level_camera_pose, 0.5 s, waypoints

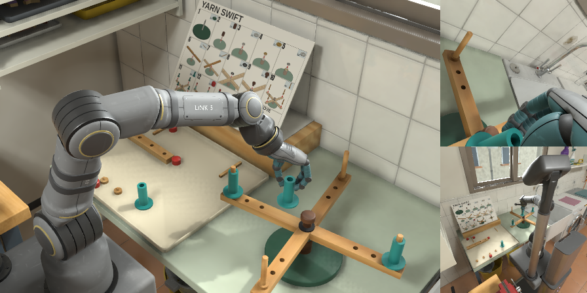R 146 772 880, -1 100 1, 100 1 -9, 16, tips 13 24 105, 18 52 105, 3 52 106. Base. Camera 991, 0 61 79, 100 0 0
R537693470499600501600501491016t500500500i500500500m500500500 B500500500

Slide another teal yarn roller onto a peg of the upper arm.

R526681423499600500600501491001t501514496i499493498m500495498
